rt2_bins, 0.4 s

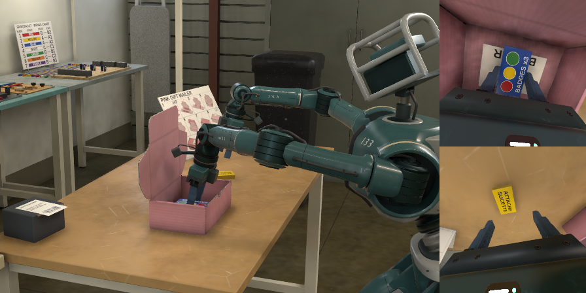R 543 -417 99, 25 10 -96, -37 93 0, 82. L 587 -42 46, 25 -5 -97, -19 -98 0, 53. Base. Camera 308 1660 660, 12 -96 -25, -99 -12 1

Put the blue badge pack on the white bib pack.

0 133 116 126 129 126 124 65 128 127 124 128 128 130 103 128 128 128
